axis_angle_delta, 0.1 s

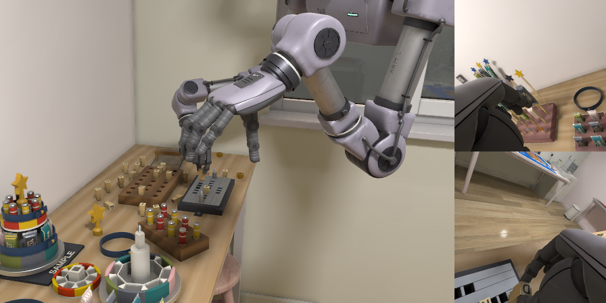R 278 -344 117, -1 3 -100, -11 99 4, 3, tips 14 34 124, 22 59 125, 5 44 63, -12 42 56, -28 39 51. L 439 260 394, 17 0 -99, -99 0 -17, 96, tips 15 12 123, 26 -105 124, 5 -106 125, -16 -106 122, -40 -102 103. Base. Camera 663 859 620, -34 -88 -33, -94 35 5

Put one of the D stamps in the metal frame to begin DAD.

right position: -4.5 -0.2 -0.2; rotation: 0.01 0.03 1.00 16.5; gripper: 0.0; thumb: 0.3 1.4 -0.4; index: -0.1 -1.2 -0.5; middle: 0.0 0.0 0.0; ring: 0.0 0.0 0.0; little: 0.0 0.0 0.0
left position: 0.0 0.0 0.0
base: 0.0 0.0 0.0
